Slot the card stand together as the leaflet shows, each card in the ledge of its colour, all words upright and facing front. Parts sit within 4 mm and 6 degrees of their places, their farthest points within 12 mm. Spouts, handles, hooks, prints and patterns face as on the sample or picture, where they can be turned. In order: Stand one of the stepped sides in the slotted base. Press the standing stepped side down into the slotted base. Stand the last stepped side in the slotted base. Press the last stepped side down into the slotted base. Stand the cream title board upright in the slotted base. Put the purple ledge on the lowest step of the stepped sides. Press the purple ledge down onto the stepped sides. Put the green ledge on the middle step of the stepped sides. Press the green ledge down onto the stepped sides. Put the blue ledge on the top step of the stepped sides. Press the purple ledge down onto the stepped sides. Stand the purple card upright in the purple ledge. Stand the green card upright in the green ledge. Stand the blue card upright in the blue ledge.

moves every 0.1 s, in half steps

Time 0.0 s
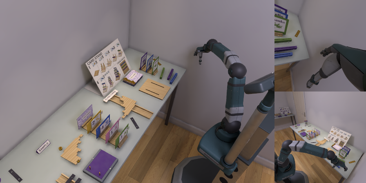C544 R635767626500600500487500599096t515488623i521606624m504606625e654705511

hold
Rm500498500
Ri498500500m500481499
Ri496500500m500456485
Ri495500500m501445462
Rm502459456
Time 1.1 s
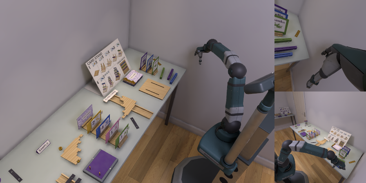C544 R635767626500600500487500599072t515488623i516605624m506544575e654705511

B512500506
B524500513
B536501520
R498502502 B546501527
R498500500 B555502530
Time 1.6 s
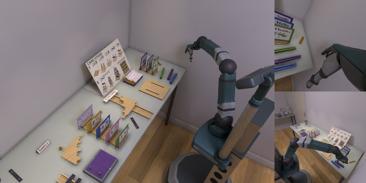C544 R613767635500600500480500598072t515488623i516605624m506544575e642705520

B563502533
B568502536
B570502537
B569502538
B567502537
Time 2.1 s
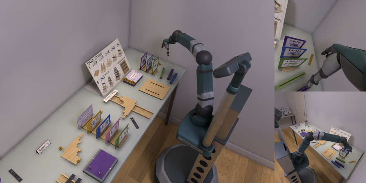C544 R566767651500600500468500595072t515488623i516605624m506544575e611705539

B563502535
B557502532
B548502526
B538501520
B526501513
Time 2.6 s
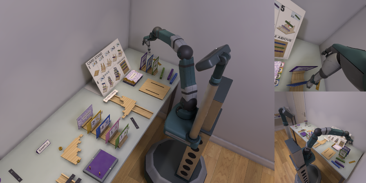C544 R532767657500600500459500591072t515488623i516605624m506544575e583705552

R502498500 B514501506
hold
hold
hold
hold
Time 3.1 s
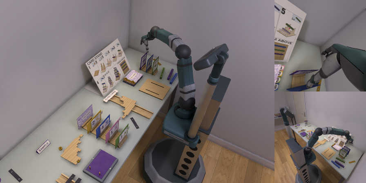C544 R528767659500600500458500591072t515488623i516605624m506544575e580705554

hold
hold
R500456500t500507502i500494502 B500500500
R494414497500498500500t500512501i500489501
R475404483502492498500i500488501
R446426470502484498500t500510498i500489496
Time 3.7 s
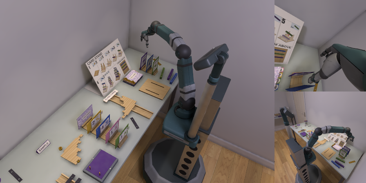C544 R526754657500600501456500590055t515498625i516594626m506544575e580705553

R422458458503478496500t500509494i500489489
R409482449503474496500t500512487i500488484
R402498444505472497500t500510486i499496492
R399500441505472497500t500505491i500498494
R399500441505472497500t499501499i500498498
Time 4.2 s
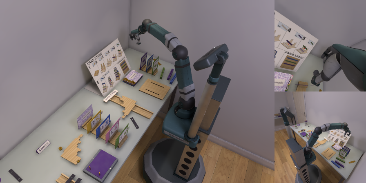C544 R504749645503600505437498578033t516514610i515581611m506544575e574705550

R398500443505472497500t500503501i501494497m500500498
R399500441505472497500t500501498i500500499m500500499
R401502440505474497500
R404502434504474499500m500500501
R409500429504474499500
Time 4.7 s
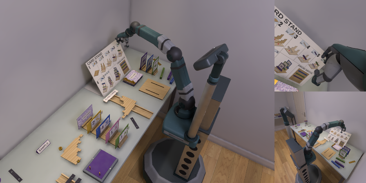C544 R480749631505599510420498561031t515515608i516579609m506544574e565708549

R415500420506472499500
R422498415506472499500
R427500410504474499500
R429500410504474499500
R429500410504474499500
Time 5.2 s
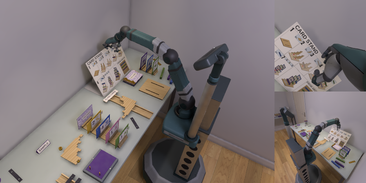C544 R460749610503599515408497540032t515515608i516579609m506544574e559709544

R429500408506472499500
R429500408506474499500
R429500408504474499500
R431500409504474499500
R434502405506474499500
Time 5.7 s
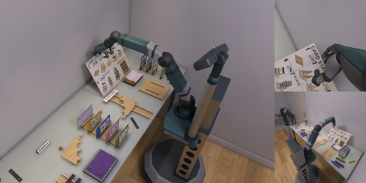C544 R443749588501598521402497517032t515515608i516579609m506544574e551712539

R443500400506474501500
R451500396506474501500
R460500393506476501500
R465500390504476501500
R467500390504476501500
